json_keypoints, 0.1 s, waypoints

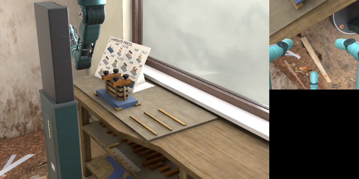R 169 463 251, 0 0 -100, -85 -53 0, 90, tips 0 -54 152, 46 27 152, -46 27 152. Base. Camera -607 -1534 926, 48 80 -37, 86 -51 0
{"arm": {"points": [169.1, 462.1, 371.2, 215.5, 491.7, 251.1, 121.7, 433.4, 251.3], "thumb": [0.0, -53.5, 152.4], "index": [46.2, 26.7, 152.5], "middle": [-46.4, 26.8, 152.4]}, "base": [0.0, 0.0, 0.000]}

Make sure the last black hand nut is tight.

{"done": true}
